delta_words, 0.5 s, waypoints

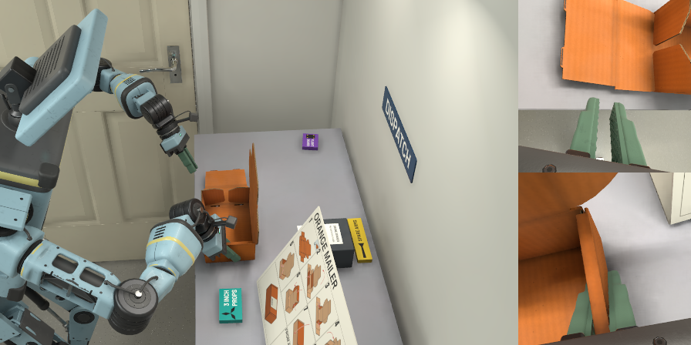R -60 1325 1186, 56 83 8, 8 5 -100, 9. L -197 1281 1500, 49 81 -32, -11 -30 -95, 13. Base. Camera 2200, 0 65 76, 100 0 0

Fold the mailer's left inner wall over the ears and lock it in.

R up 1 near 2 tipaway 4 close 9 L right 35 down 32 away 17 tipnear 3 cw 2 tipright 3 B500500500
